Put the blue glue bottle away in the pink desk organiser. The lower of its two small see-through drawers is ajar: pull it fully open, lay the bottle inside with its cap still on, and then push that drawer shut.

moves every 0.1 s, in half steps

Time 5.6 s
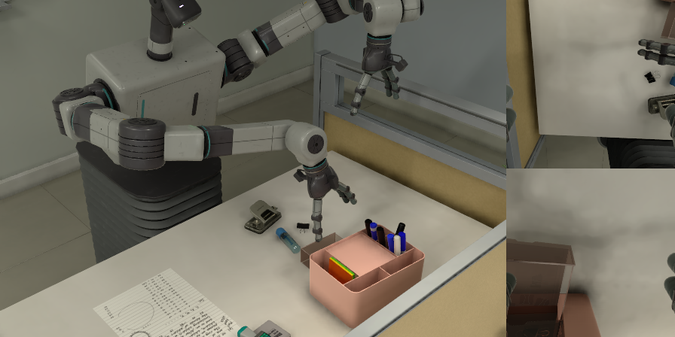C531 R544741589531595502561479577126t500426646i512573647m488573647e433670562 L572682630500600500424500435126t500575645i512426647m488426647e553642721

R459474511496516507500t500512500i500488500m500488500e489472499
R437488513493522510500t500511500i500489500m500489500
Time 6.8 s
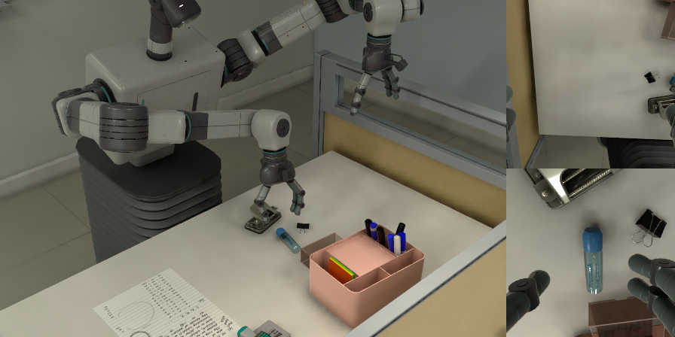C531 R511743597509598484589499545066t500457646i512540647m488540647e426659559 L572682630500600500424500435126t500575645i512426647m488426647e553642721

Ri500499500m500499500
Rt500503500i500498500m500498500
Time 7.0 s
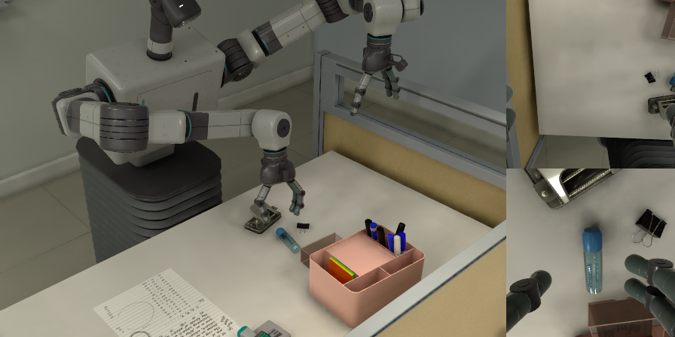C531 R512743597508598485589500545064t500457645i512538647m488538647e426659559 L572682630500600500424500435126t500575645i512426647m488426647e553642721

Rt500503500i500502500m500502500
R499504497498500499500t500505500i500495500m500495500
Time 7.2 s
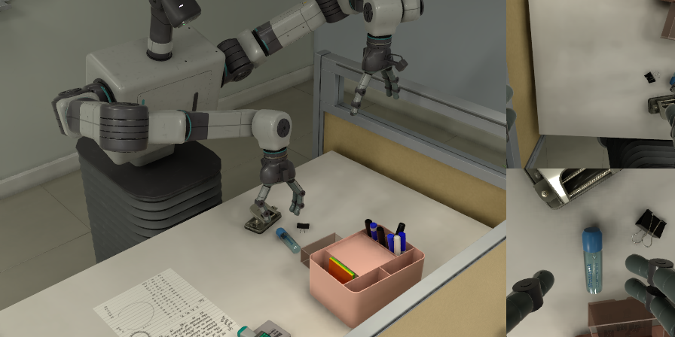C531 R512743597508598484589500545061t500460646i512538647m488538647e426659559 L572682630500600500424500435126t500575645i512426647m488426647e553642721

R504518493496500498500t500509500
R507534486494502499500t500510500i500495500m500495500
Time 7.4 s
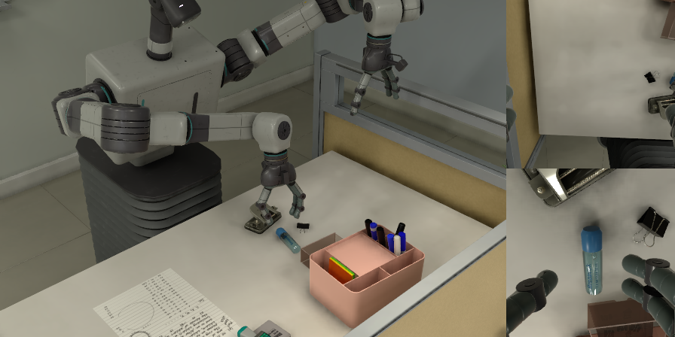C531 R512746596509598483589500545053t500465646i512534647m488534647e426660559 L572682630500600500424500435126t500575645i512426647m488426647e553642721

R511546479494502499500t500505500i500495500m500495500
R513550479495502497500t500501500i500499500m500499500
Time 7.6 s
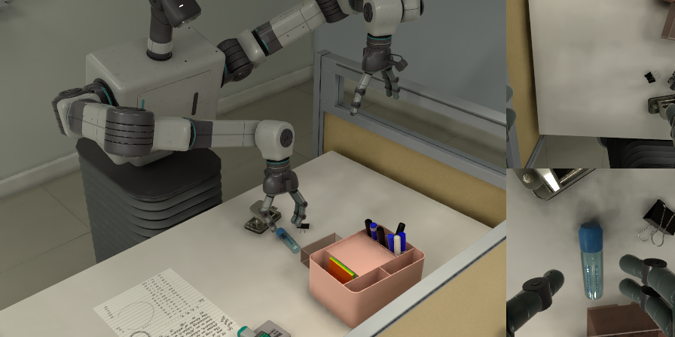C531 R514751593509598481590501544047t500468646i512532647m488532647e428662560 L572682630500600500424500435126t500575645i512426647m488426647e553642721

R508544484t500505499i500495499m500495499e514524503
R503532490t500502500i500497500m500497500e510516503
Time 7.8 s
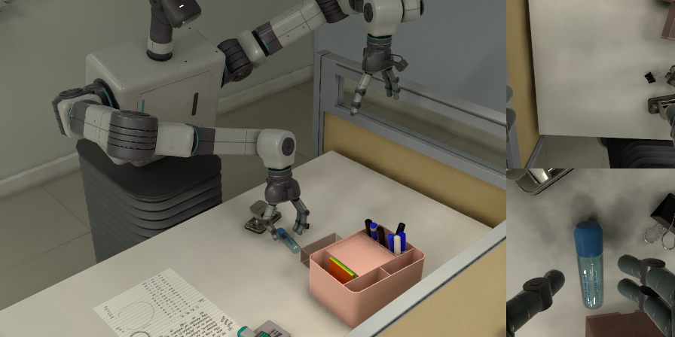C531 R515756592509598480590501544043t500470645i512530646m488530646e429664560 L572682630500600500424500435126t500575645i512426647m488426647e553642721

R501524494t500507500i500492500m500492500e506514501
R499516497498500499500t500511500i500488500m500488500
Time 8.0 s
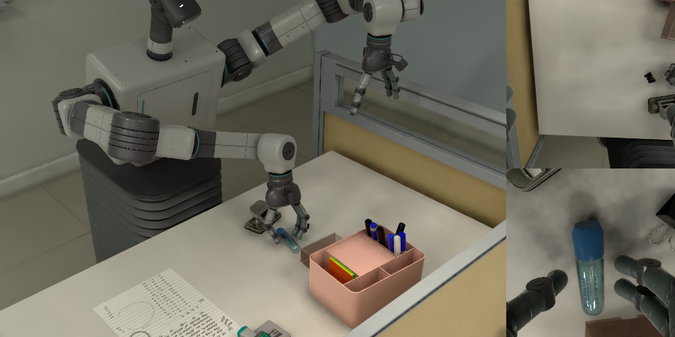C531 R515758591509597480590500544036t500473645i512526647m488526647e430665560 L572681630500600500424500435126t500575645i512426647m488426647e553642721

Rt500512500i500488500m500488500
Rt500503499i500497499m500497499
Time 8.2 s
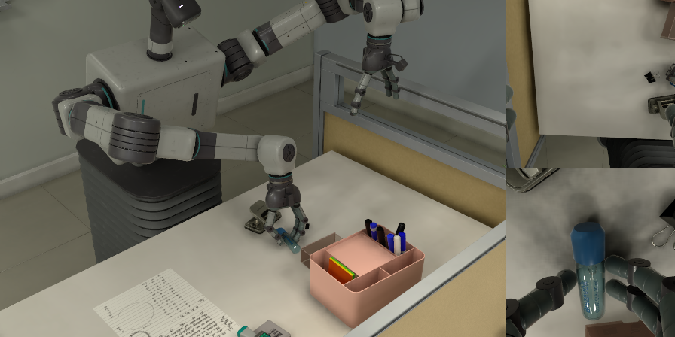C531 R515759591509597479590501544022t500480646i512520647m488519647e430666560 L572682630500600500424500435126t500575645i512426647m488426647e553642721

R497496501t500508497i500494498m500494498
Rt500514494i500490496m500490496
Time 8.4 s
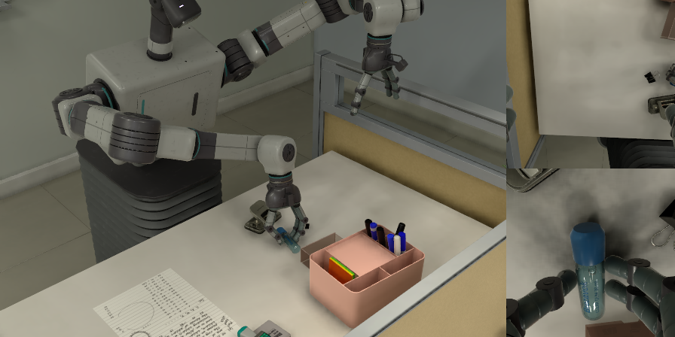C531 R515759591509597479590501544021t500481644i512519646m488519646e430666560 L572682630500600500424500435126t500575645i512426647m488426647e553642721

R497488501501498498500t500515494i500488496m500488496
R497470501501496498500
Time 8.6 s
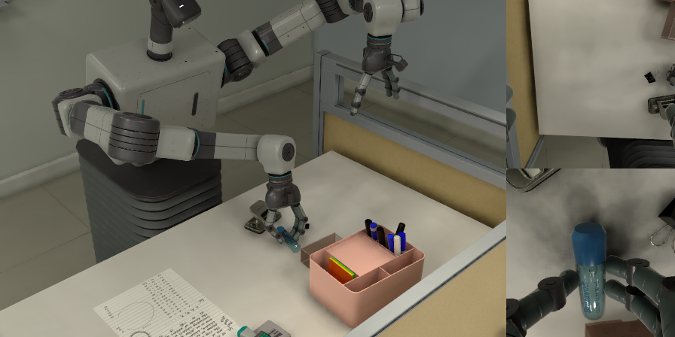C531 R515757591510597480589500545020t500482644i512519646m488519646e430666560 L572682630500600500424500435126t500575645i512426647m488426647e553642721

R499448497501492498500t500513495
R503430495503488499500
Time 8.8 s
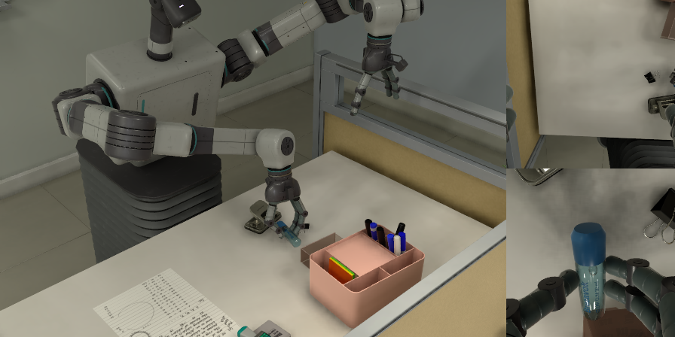C531 R515752591511597480588500548020t500482644i512519646m488518646e429664559 L572682630500600500424500435126t500575645i512426647m488426647e553642721

R513422487508486502500e486476497
R527432473515488505500e496490500
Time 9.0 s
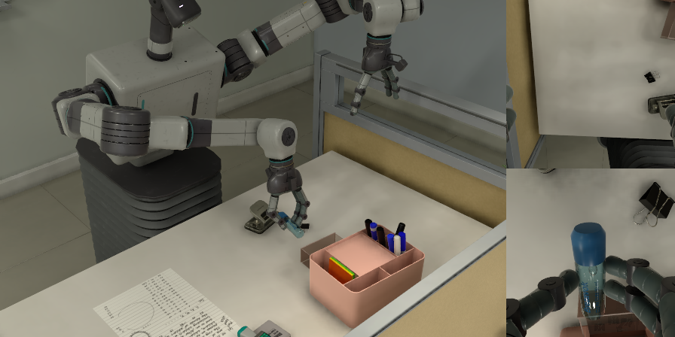C531 R517744590511598484585499552020t500482644i512519646m488518646e426661559 L572681630500600500424500435126t500575645i512426647m488426647e553642721

R546446458523492507500e510512503
R562462444530496508500e527532509
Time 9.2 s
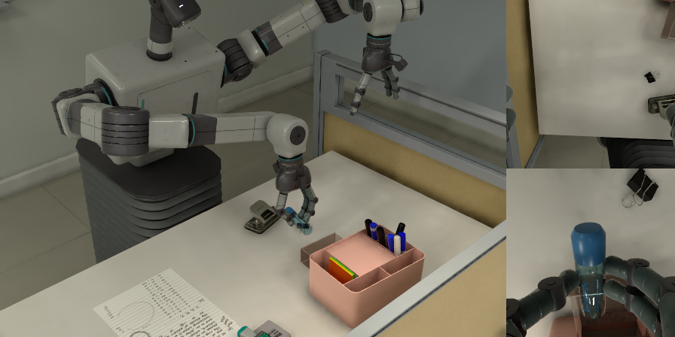C531 R523739585509599493584496554020t500482644i512519646m488518646e427661559 L572681630500600500424500435126t500575645i512426647m488426647e553642721

R569476438531496509500e544542520
R566492439530498511500
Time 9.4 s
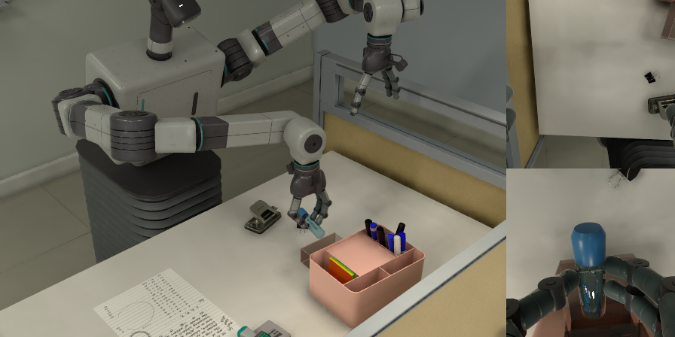C531 R530738579505600505584493554020t500482644i512519646m488518646e430665560 L572682630500600500424500435126t500575645i512426647m488426647e553642721

R555502452527498509500
R534506468518500504500
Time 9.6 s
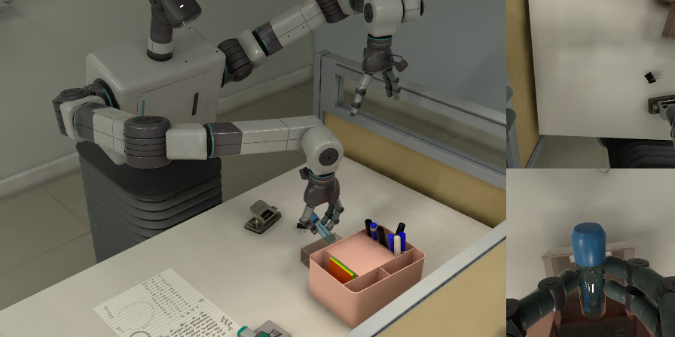C531 R536739574501599514584491554020t500482644i512519646m488518646e436670564 L572682630500600500424500435126t500575645i512426647m488426647e553642721

R516502481510500503500
R504500493
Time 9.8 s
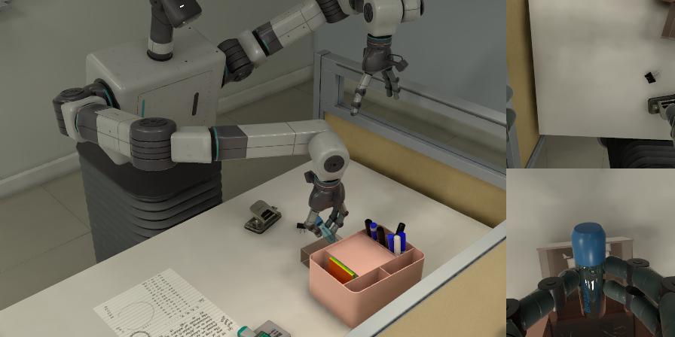C531 R537739573500599517584490554020t500482644i512519646m488518646e439673566 L572682630500600500424500435126t500575645i512426647m488426647e553642721

hold
R497498501499500497500
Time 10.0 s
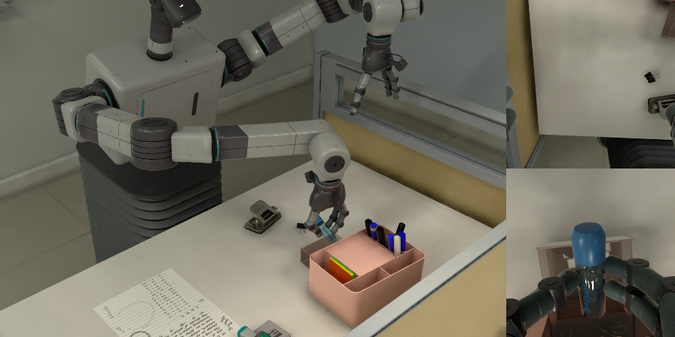C531 R537739573501599517584490554020t500482644i512519646m488518646e440673567 L572681630500600500424500435126t500575645i512426647m488426647e553642721

hold
R496496498
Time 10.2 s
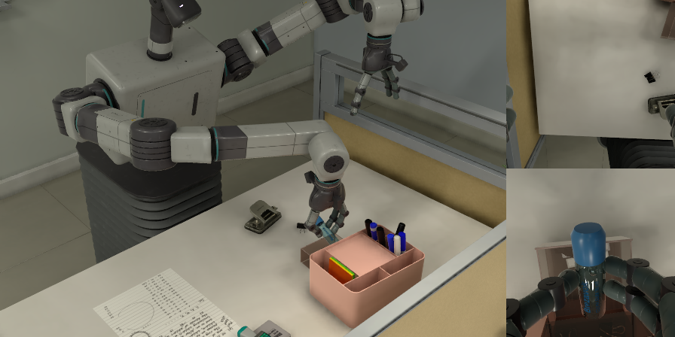C531 R537739573501599517584490554020t500482644i512519646m488518646e439673566 L572682630500600500424500435126t500575645i512426647m488426647e553642721

R497504496
R500520496498500499500
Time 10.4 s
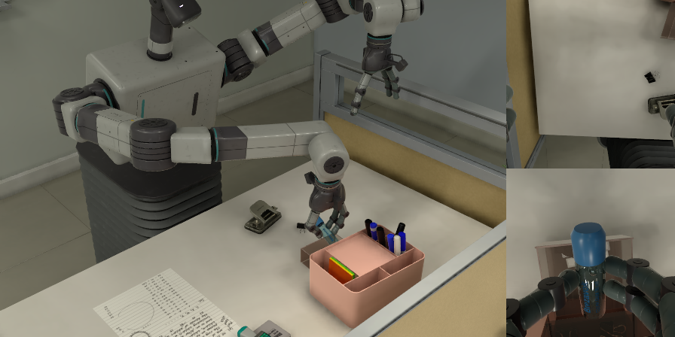C531 R537740572501599517584490554020t500482644i512519646m488518646e439673566 L572682630500600500424500435126t500575645i512426647m488426647e553642721

R500538496
R501544494498498499500e521524513
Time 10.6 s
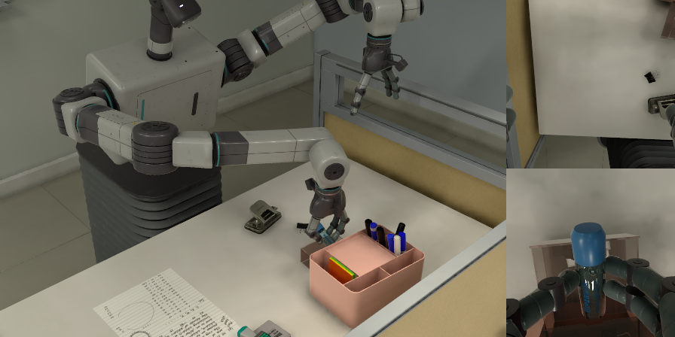C531 R538745572501599516584490554020t500482644i512519646m488518646e440676566 L572682630500600500424500435126t500575645i512426647m488426647e553642721

R505534489
R508520484500500500500
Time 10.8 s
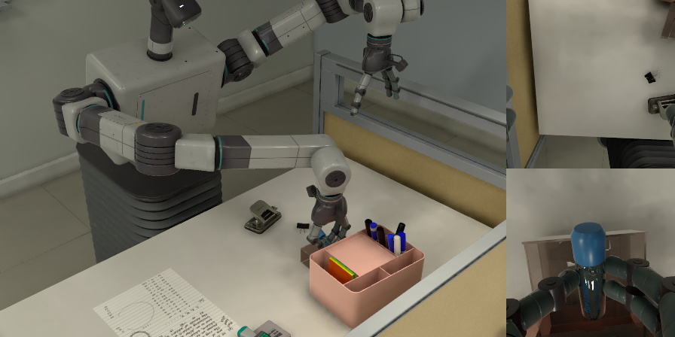C531 R539749570501599516583490555020t500482644i512519646m488518646e441677567 L572682630500600500424500435126t500575645i512426647m488426647e553642721

R510510480502500501500
R511504479504500502500
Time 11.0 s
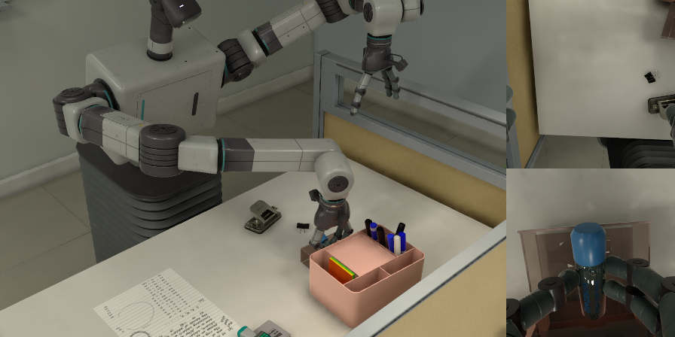C531 R540750568501599517583490555020t500482644i512519646m488518646e443679569 L572682630500600500424500435126t500575645i512426647m488426647e553642721

R508504484496500498500
R502508492485500495500
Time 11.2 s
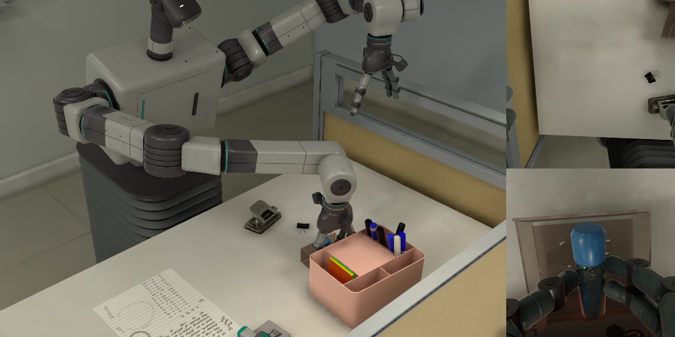C531 R542751567501599515583491555020t500482644i512519646m488518646e445680571 L572682630500600500424500435126t500575645i512426647m488426647e553642721

R496508498473500491500
R494510504466500487500
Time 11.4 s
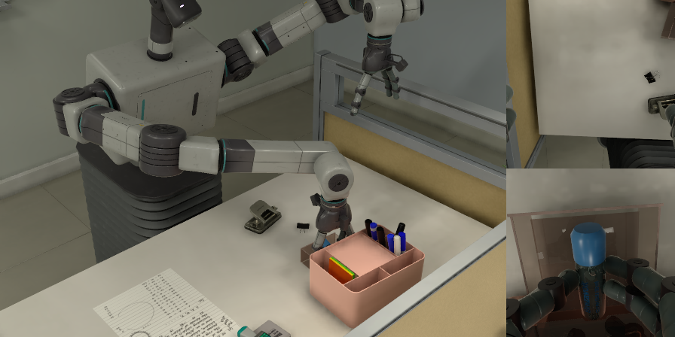C531 R542752566504600505583494556020t500482644i512519646m488518646e443679569 L572682630500600500424500435126t500575645i512426647m488426647e553642721

R492512507464500487500e485476486
R492516507468500488500e492480494
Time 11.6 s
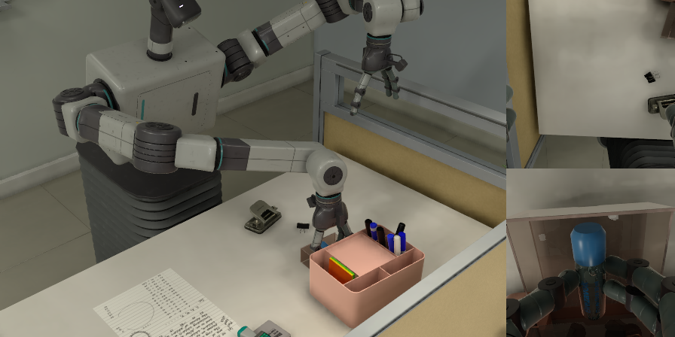C531 R541754567509599492583497556020t500482644i512519646m488518646e441676567 L572682630500600500424500435126t500575645i512426647m488426647e553642721

R494518504472502488500t500506498i500494498m500494498e498488499
R495514502479502492500t500499500i500499500m500499500
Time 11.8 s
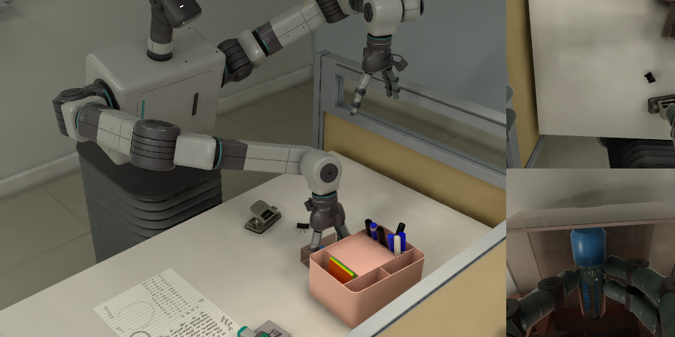C531 R541756567513598483583499556020t500481644i512519646m488518646e440674566 L572682630500600500424500435126t500575645i512426647m488426647e553642721

R495504502487500494500i500501500m500501500
Rt500499500i500502500m500502500
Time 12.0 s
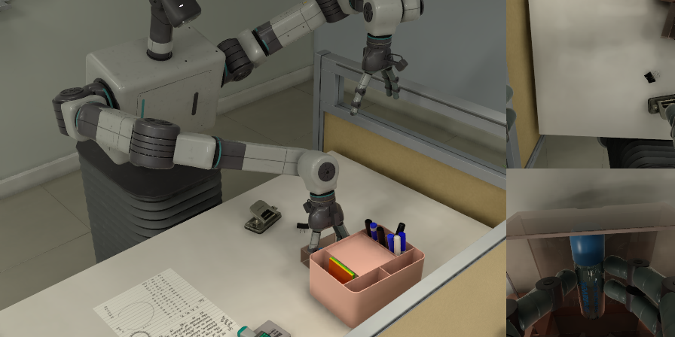C531 R541757567514597479583500556023t500480645i512520646m488519646e440673566 L572682630500600500424500435126t500575645i512426647m488426647e553642721

R497498501498500499500i500502500m500502500
hold
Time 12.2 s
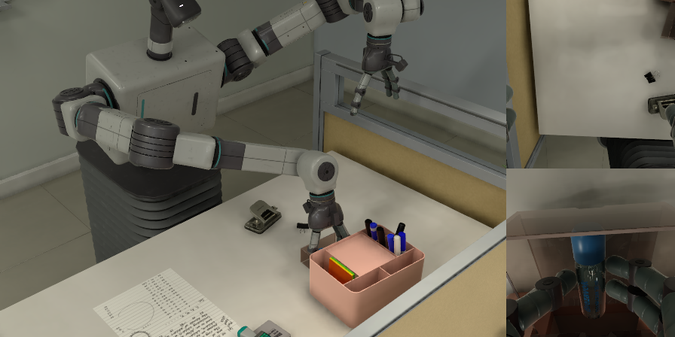C531 R541757567514597479583500556024t500480645i512521646m488520646e440673566 L572682630500600500424500435126t500575645i512426647m488426647e553642721

hold
hold
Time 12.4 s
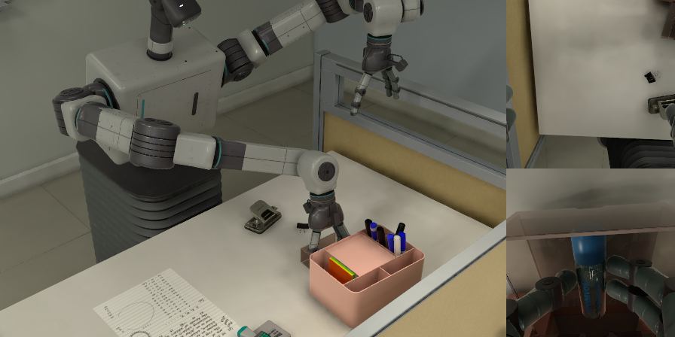C531 R541757567514597479583500556024t500480645i512521646m488521646e440673567 L572682630500600500424500435126t500575645i512426647m488426647e553642721

hold
R495476502498500499500
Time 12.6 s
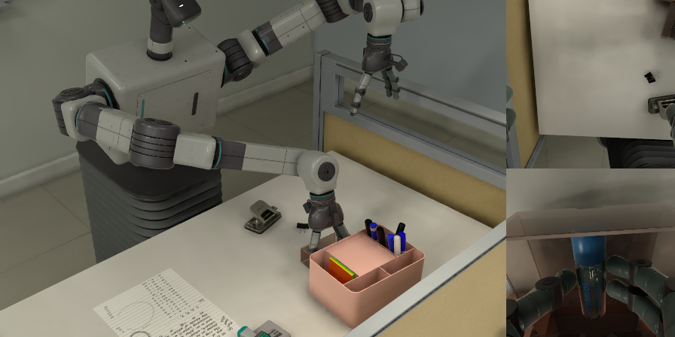C531 R541757567514597479583500556024t500480645i512521646m488521646e440673567 L572682630500600500424500435126t500575645i512426647m488426647e553642721

R494454504496500496500
R492438507492500494500t500499500i500501500m500501500
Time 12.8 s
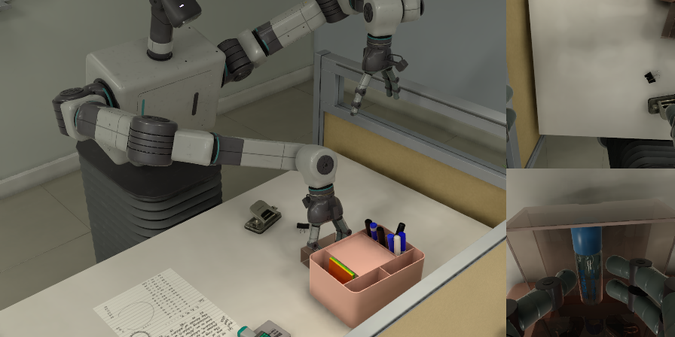C531 R540751567516596477583500556025t500480645i512521646m488521646e439671566 L572682630500600500424500435126t500575645i512426647m488426647e553642721

R487440513490500493500t500498500e489460499
R474456529491500496500t500497500m500502500e484464496
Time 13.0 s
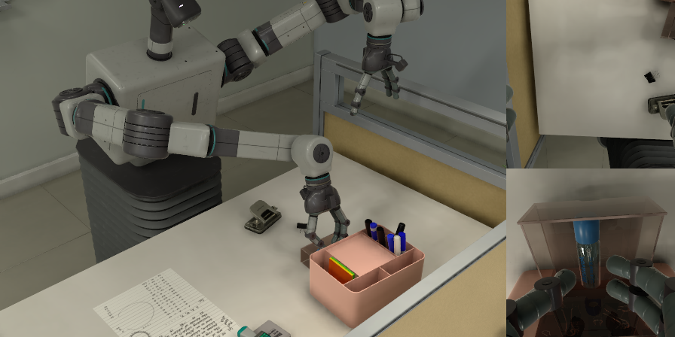C531 R539746569518595473583500556026t500478645i512522646m488522646e437666565 L572682630500600500424500435126t500575645i512426647m488426647e553642721

R459478546491500496500t500498501e481472493
R445494562492498494500t500498501i500501501e479476489
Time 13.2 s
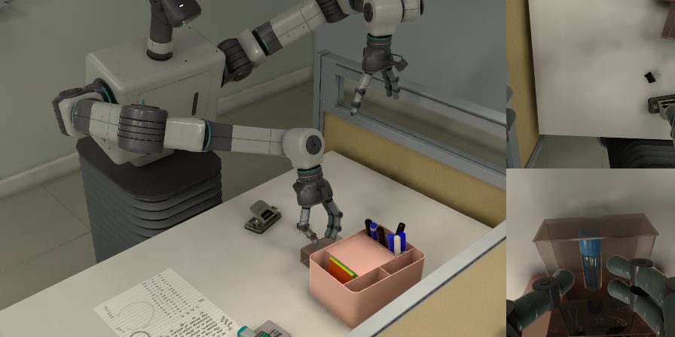C531 R535744574520593470583500556029t500477645i512522646m488523646e434663564 L572682630500600500424500435126t500575645i512426647m488426647e553642721

R443502565490498493500i500501500
R451522554492500494500i500501500
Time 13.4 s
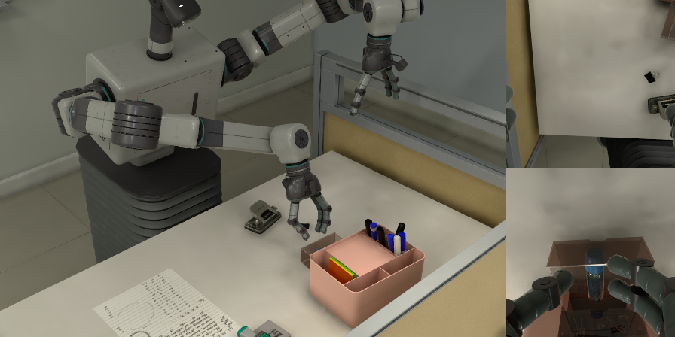C531 R529745581523592467582500557030t500476646i512523647m488523646e432660563 L572682630500600500424500435126t500575645i512426647m488426647e553642721

R468538538492500494500
R486550515493500496500
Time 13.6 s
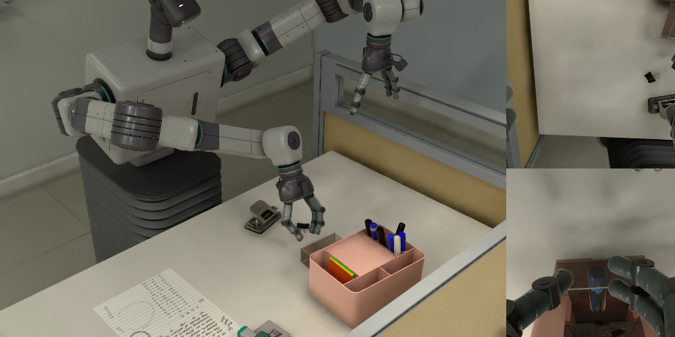C531 R527750584524590465582500557030t500476646i512523646m488523646e432660563 L572681630500600500424500435126t500575645i512426647m488426647e553642721

R497552501495500497500
R507534486496500498500
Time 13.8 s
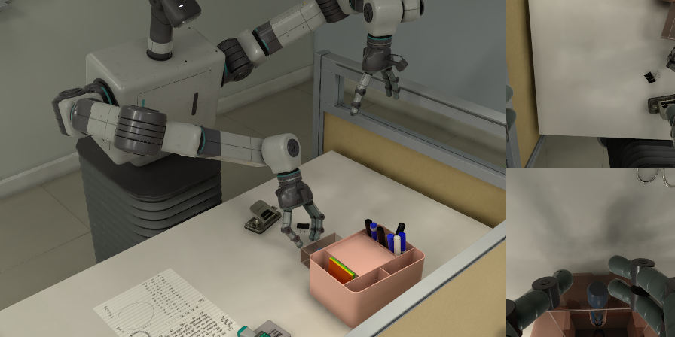C531 R527755583525590463583500556030t500476646i512523646m488523646e433663563 L572682630500600500424500435126t500575645i512426647m488426647e553642721

R513514475e509510504
R521500463
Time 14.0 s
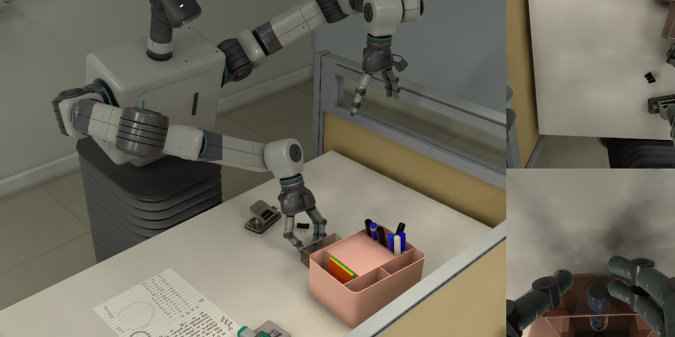C531 R529756580525589463583500556030t500476646i512523646m488523646e434664563 L572682630500600500424500435126t500575645i512426647m488426647e553642721

R530496454
R537496445m500500501
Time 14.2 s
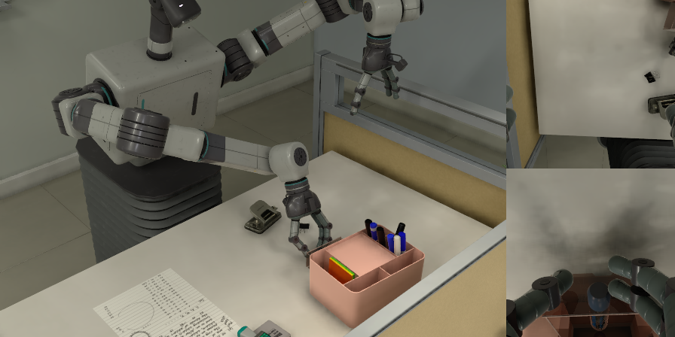C531 R532756575525589463583500556030t500476646i512523646m488523646e435665564 L572681630500600500424500435126t500575645i512426647m488426647e553642721

R539496441
R531498451
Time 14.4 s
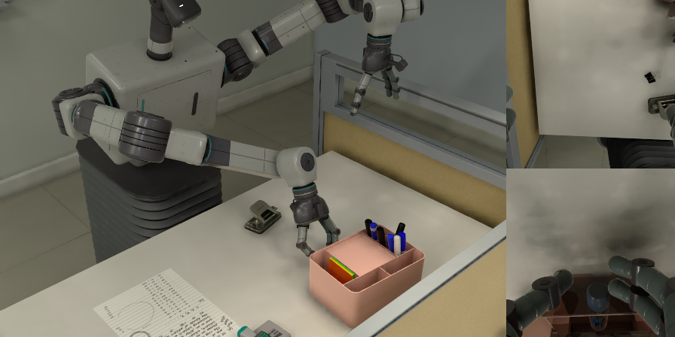C531 R536756569525590463583500556030t500476646i512523646m488523647e435667564 L572682630500600500424500435126t500575645i512426647m488426647e553642721

R523496462499500497500e512510508
R514496476e510508507
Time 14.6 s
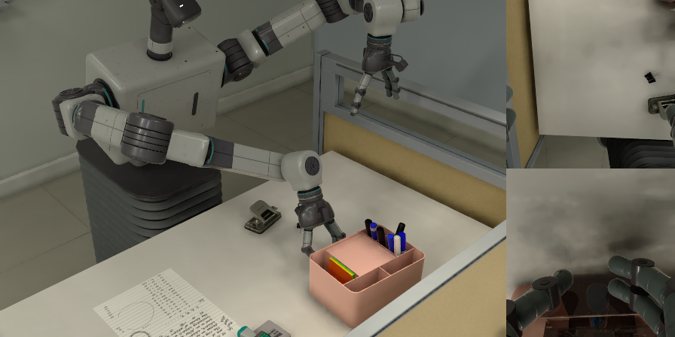C531 R539756566525589463583500556030t500476646i512523646m488523647e436668564 L572682630500600500424500435126t500575645i512426647m488426647e553642721

R509496482
R504498487
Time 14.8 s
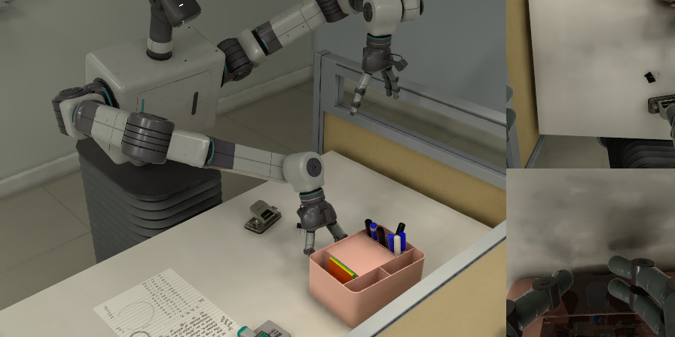C531 R540756564526589463583500556030t500476646i512523646m488523647e437669565 L572681630500600500424500435126t500575645i512426647m488426647e553642721

R503498490
R504496493
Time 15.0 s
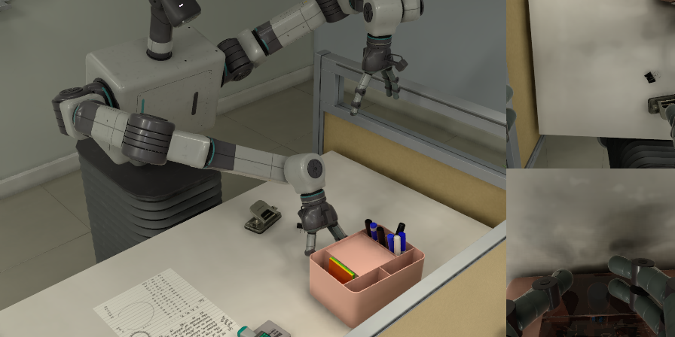C531 R540756563526589463583500556030t500476646i512523646m488523647e437669565 L572682630500600500424500435126t500575645i512426647m488426647e553642721

R503496495m500500499
R500496496
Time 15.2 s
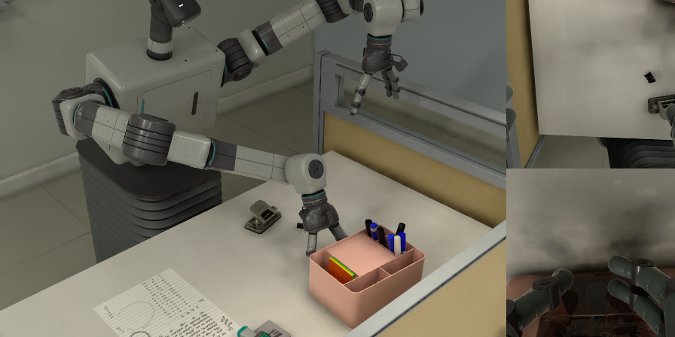C531 R541756563526589463583500557030t500476646i512523646m488523647e437669565 L572682630500600500424500435126t500575645i512426647m488426647e553642721

R499496497
hold
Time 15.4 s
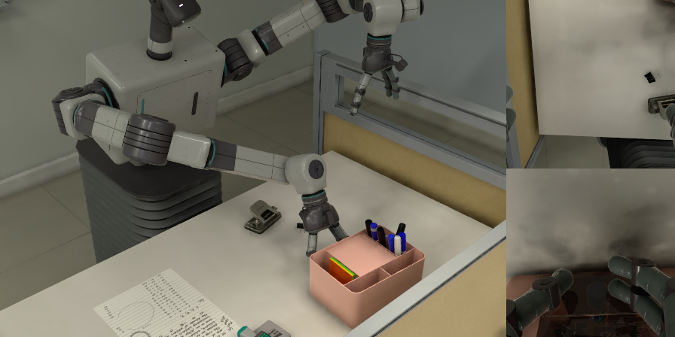C531 R541756562526589463582500557030t500476646i512523646m488523646e437669565 L572682630500600500424500435126t500575645i512426647m488426647e553642721

hold
hold
R486486515500500500500t500497500i500503500m500504500
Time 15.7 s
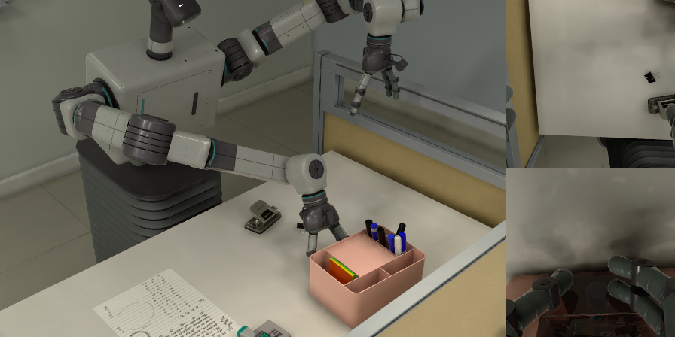C531 R541756562526589463582500557030t500476646i512523646m488523646e437669565 L572682630500600500424500435126t500575645i512426647m488426647e553642721

R475470532502500501500t500491500i500509500m500511500
R467444544508500506500t500486500i500514500m500515500
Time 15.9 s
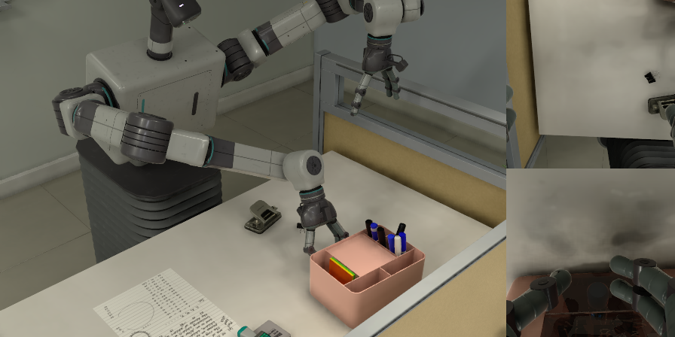C531 R539754565526589463582500557037t500473646i512526646m488526646e436667564 L572682630500600500424500435126t500575645i512426647m488426647e553642721

R467424544516500513500t500483500i500517500m500517500e485460499
R470406543521500515500t500483500i500517500m500517500e486456502
